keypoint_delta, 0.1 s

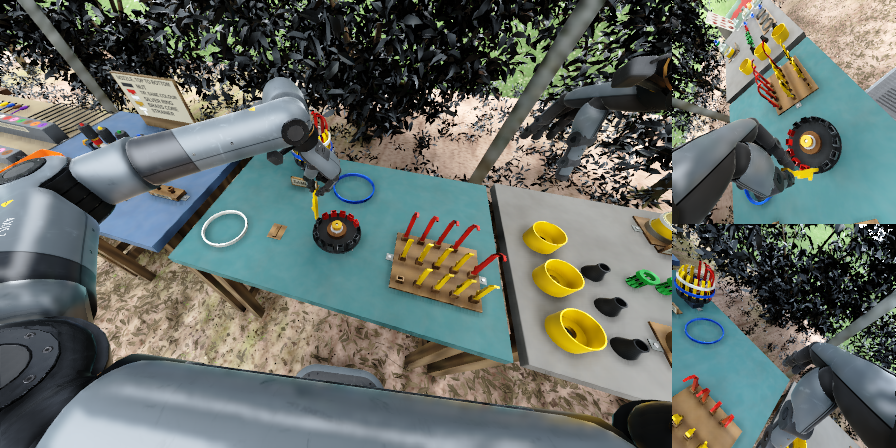R 377 237 346, 0 100 0, 11 0 99, 96, tips 17 -13 122, 29 106 123, 6 107 125, -18 107 121. L -50 404 423, -29 94 16, -95 -30 4, 0, tips 16 -38 123, 24 -52 125, 6 -45 63, -13 -42 57. Base. Camera 617, 0 79 61, 100 0 0

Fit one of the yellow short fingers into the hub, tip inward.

R500500500t500500500 L500507500500500500500500500t502491497i499508497m500500500r500501501 B500500500
